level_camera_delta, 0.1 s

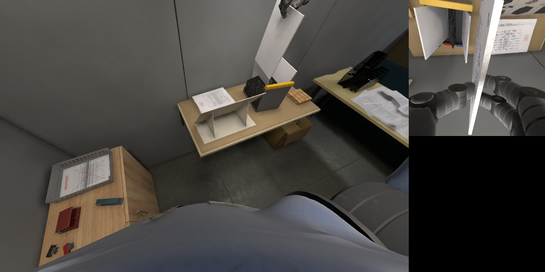R 375 202 815, -18 90 40, -95 -6 -30, 0, tips 0 -12 174, 15 11 175, -15 9 175. Base. Head -5 56. Camera 1729, 0 83 55, 100 1 0

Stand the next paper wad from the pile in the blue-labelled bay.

R553520490499503501500t500527484i500483493m500478488 B500500500
